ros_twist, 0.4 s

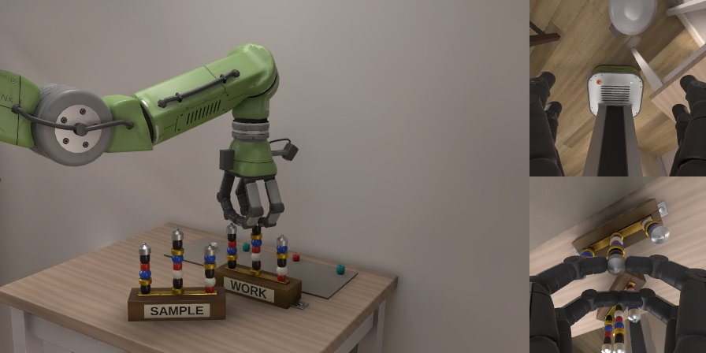R 265 -526 943, -1 0 -100, -92 -40 0, 14, tips 19 -16 129, 18 14 129, -18 7 125, -18 -7 125. L 459 -10 987, 0 0 -100, 0 -100 0, 126, tips 18 74 147, 18 -74 147, -18 -74 147, -18 74 147. Base. Camera -658 -377 1253, 96 -18 -23, -18 -98 3

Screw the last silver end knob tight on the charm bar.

right_twist: {linear: {x: 0.033, y: -0.001, z: -0.001}, angular: {x: -0.01, y: 0.00, z: -1.98}}
right_gripper: {position: 0.000}
right_thumb: {thumb_x: -0.001, thumb_y: 0.000, thumb_z: 0.003}
right_index: {index_x: 0.000, index_y: 0.003, index_z: 0.006}
right_middle: {middle_x: 0.000, middle_y: 0.004, middle_z: 0.009}
right_ring: {ring_x: 0.000, ring_y: -0.005, ring_z: 0.009}
left_twist: {linear: {x: 0.000, y: 0.000, z: 0.000}, angular: {x: 0.00, y: 0.00, z: 0.00}}
left_gripper: {position: 0.126}
left_thumb: {thumb_x: 0.000, thumb_y: 0.000, thumb_z: 0.000}
left_index: {index_x: 0.000, index_y: 0.000, index_z: 0.000}
left_middle: {middle_x: 0.000, middle_y: 0.000, middle_z: 0.000}
left_ring: {ring_x: 0.000, ring_y: 0.000, ring_z: 0.000}
cmd_vel: {linear: {x: 0.000, y: 0.000}, angular: {z: 0.000}}
